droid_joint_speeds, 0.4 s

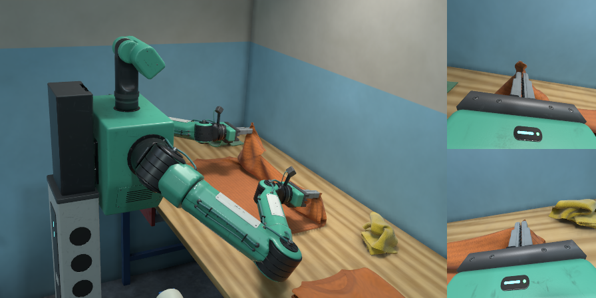R joints 52 47 -72 118 -16 -67 83, 670 -201 902, 98 0 -18, 0 -100 2, 3. L joints 50 56 -63 126 -14 -65 81, 650 247 985, 100 0 -7, 0 -100 0, 3. Torso joints 551. Base. Camera -393 -1460 1696, 44 82 -37, 89 -45 6

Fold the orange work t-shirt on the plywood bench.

[0.07, -0.08, 0.03, -0.21, 0.12, 0.13, -0.06, 1.00, 0.13, -0.18, 0.01, -0.40, 0.05, 0.22, -0.05, 0.99, -0.002, 0.000, 0.000, 0.000]
